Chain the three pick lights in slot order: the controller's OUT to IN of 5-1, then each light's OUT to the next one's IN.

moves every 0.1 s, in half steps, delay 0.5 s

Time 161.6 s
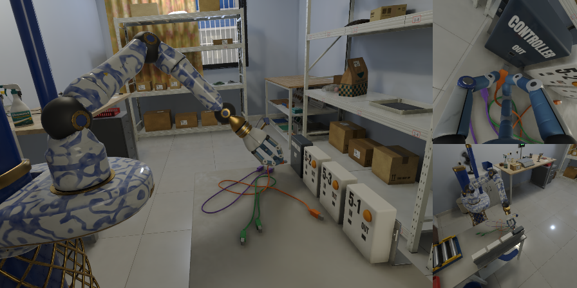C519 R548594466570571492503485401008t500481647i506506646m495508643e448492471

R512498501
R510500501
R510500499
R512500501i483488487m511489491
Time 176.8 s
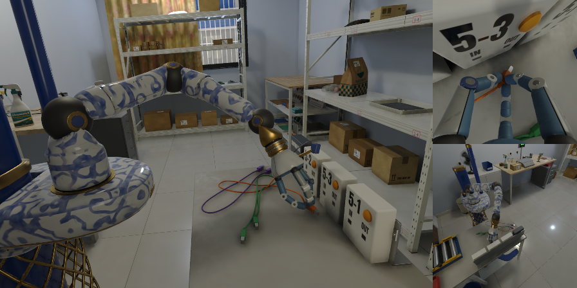C519 R550599403540579453424500436007t500486646i507504643m490508645e463515470

R500510498t500499500i501501501m500501500
Rt500499500i501501501m499502500
Rt500498500i502502501m498501500
Rt500498500i503503501m497501500
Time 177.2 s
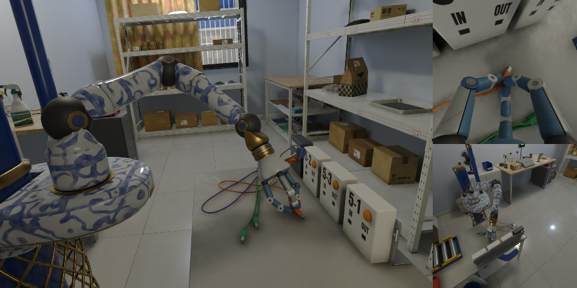C519 R544602403540578453423500436006t500486646i506503642m490508645e461513471

Rt500494500i507505502m494503501
Rt500492500i512507503m493503501
Rt500493500i513507504m490503502
Rt500497500i508504502m488504503
Ri503502501m486504504
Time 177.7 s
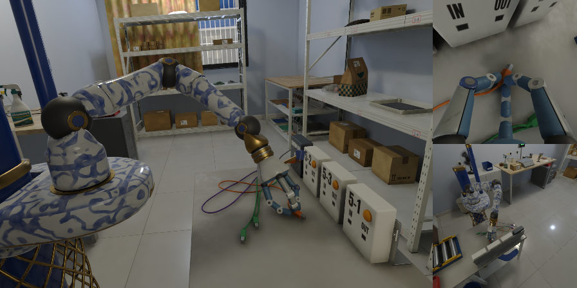C519 R544603403540578453423500436010t500484646i508504642m489509645e461513471

R500500500m485505505
R500498500i500500501m484505505
R500494502m483505505
R498490502m483505504
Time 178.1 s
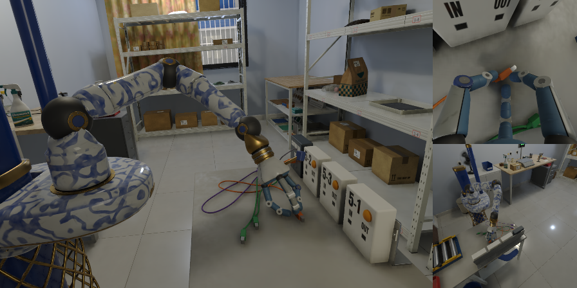C519 R544603402540579453423500436026t500476646i519511646m488510643e461513471

R498484500m485505504
R500476500502500500500m488504503
R500464500508504497500
R496456502516508496500m503499500
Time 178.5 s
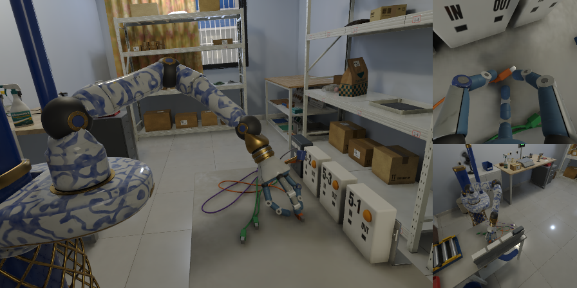C519 R544602402540579453423500436030t500476646i521512646m483511645e461513471

R491458509522512496500m510497498
R485462513524518496500t500502500i497498500m509498498
R482472520522522496500t500504500i496498500m509496498
R480486522520524496500m507497499
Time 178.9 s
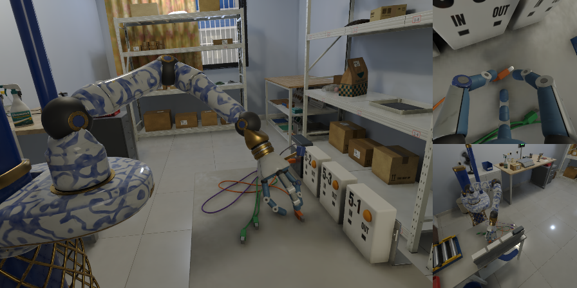C519 R544598403540579454423501436040t500476646i521512647m468516649e460508471

R482506522516524496500m506497499
R484520520512522497500t500503499i495497498m505497498
R489534513506516497500t500501500i500500499m502499500
R493540507500510498500i501501500
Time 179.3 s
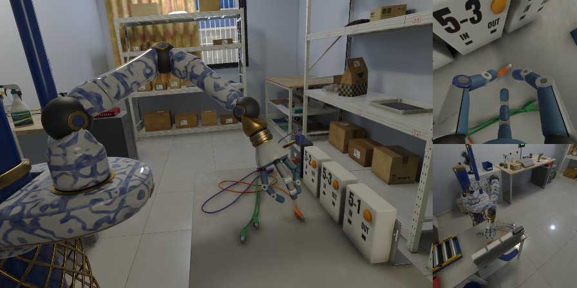C519 R542590405538584462417513445033t500477646i520511647m476514647e457499468

R498526502i502501501
hold
hold
R508496481500512498500
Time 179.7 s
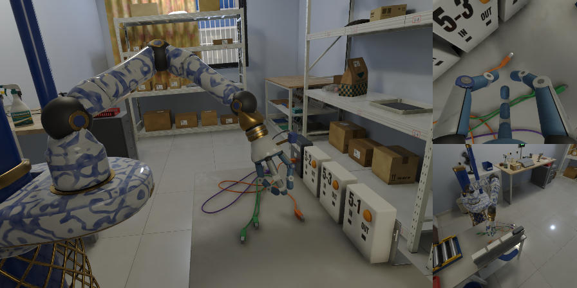C519 R538592409535587465410520461022t500481646i515509646m483510646e456501471

R517496464500524498500
R522508458500528500500
R520522460498526500500
R514526475498516500500
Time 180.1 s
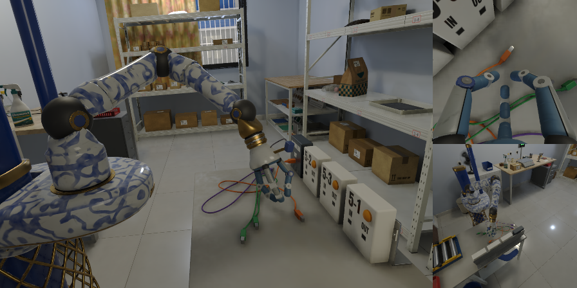C519 R537596410534587463409520464024t500480646i517510647m483510647e456504472

R505524489500506500500
R500520498
R500516500
R504510502
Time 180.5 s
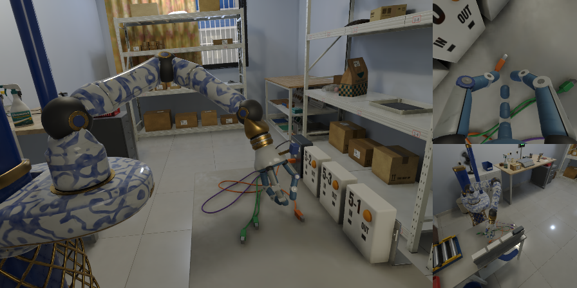C519 R541597403528586458405521478023t500480646i517510647m483510647e462513470

R510510503t500499501
R515510505
R517510504500500504500t500496503
R519512506499500506500t500494503
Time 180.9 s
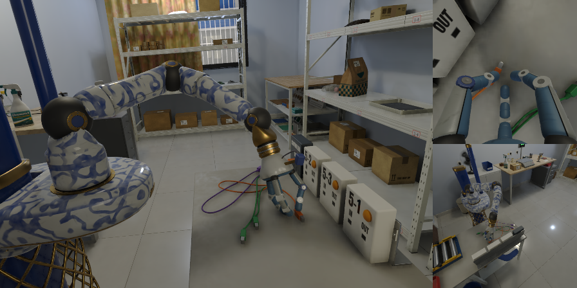C519 R542601401526586457404521483023t500481646i517510647m483510647e464516470

R518514504495500509500i497499500m502498500
R514512503489500509500t500501500i495497500m503497501
R512512503485502510500t500502499
R510512503478502506500i495497500m498500502
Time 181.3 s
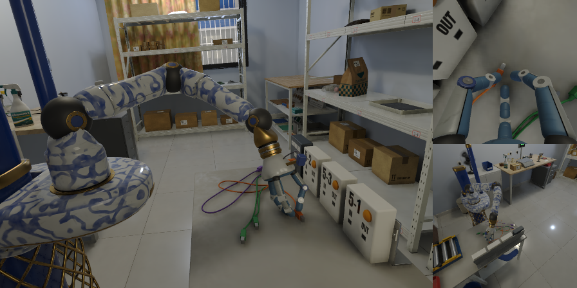C519 R544601401527586456404522483021t500484645i517510647m483510647e465518469

R508512503474502504500i495497500m494501502
R504512502476502500500i495497500
R502512500478502498500t500503499i497498498m496499502
R502514500482502498500t500508497i492495495m501495499
